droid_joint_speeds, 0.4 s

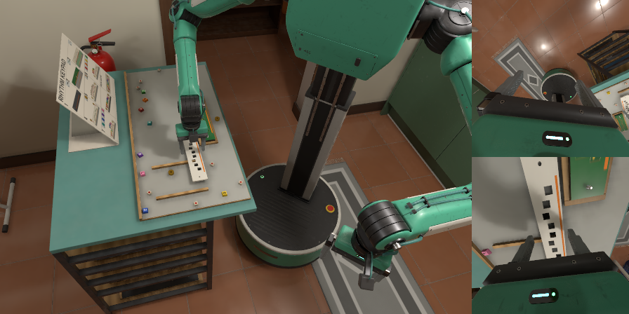R joints -10 56 -32 110 -141 64 -7, 353 -382 58, 7 5 -100, -70 71 -1, 71. L joints 57 41 -61 93 66 -95 44, 630 245 303, 0 1 -100, 0 -100 -1, 110. Torso joints 889. Base. Camera 1039 115 1063, -57 -26 -78, -48 87 6

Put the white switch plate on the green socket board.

[0.01, -0.08, -0.04, -0.14, -0.02, -0.07, -0.04, 0.35, 0.00, 0.00, 0.00, 0.00, 0.00, 0.00, 0.00, 0.00, 0.000, 0.000, 0.000, 0.000]
